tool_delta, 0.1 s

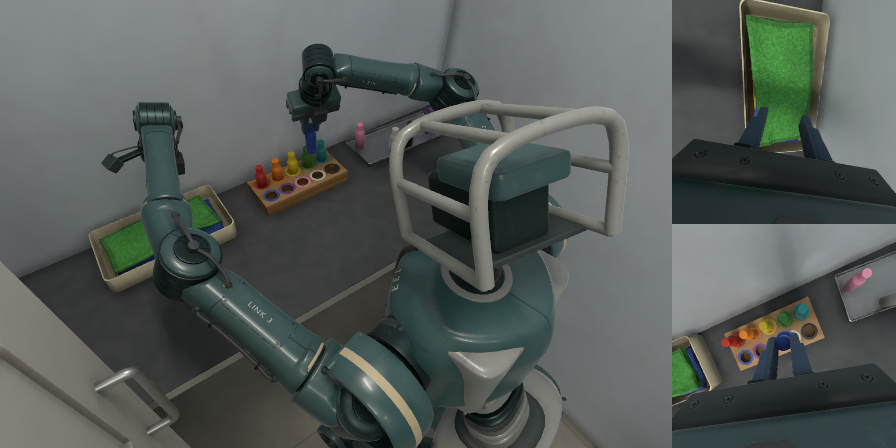R -71 594 845, -14 93 35, 92 0 39, 18. L -382 627 643, -27 96 6, -39 -16 91, 44. Base. Camera 781, -1 75 67, 100 2 0

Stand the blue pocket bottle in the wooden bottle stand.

R491466496501500500494 L500500500
